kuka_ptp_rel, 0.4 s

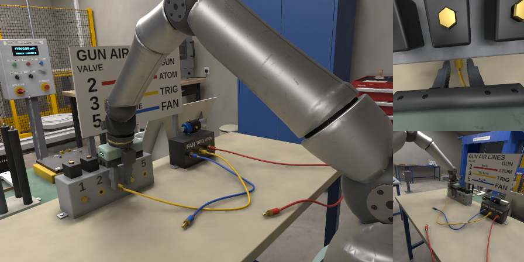R joints -10 44 -14 87 15 40 -10, 666 3 61, 18 0 -98, -1 -100 0, 30. Torso joints 530. Camera -15 423 411, 65 -71 -26, -74 -67 -4

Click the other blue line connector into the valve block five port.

PTP_REL {A1 6.59, A2 -9.03, A3 6.98, A4 10.35, A5 -2.85, A6 -1.89, A7 -20.26}
